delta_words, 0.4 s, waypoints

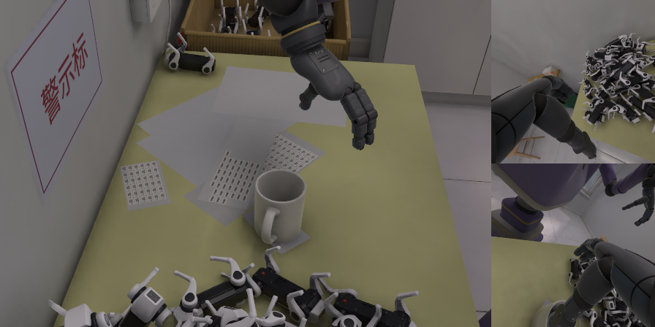R 138 512 713, 3 100 -3, 62 -4 -78, 83, tips 17 -19 100, 26 100 102, 7 100 102. L 287 375 339, 0 100 0, 77 0 64, 83, tips 17 11 104, 26 -92 107, 7 -92 107. Camera 716, 1 64 77, 100 -2 0

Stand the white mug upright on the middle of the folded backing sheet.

R right 13 up 5 away 3 tipaway 0 close 1t500500500i500501500m500500500 L right 0 tipaway 0
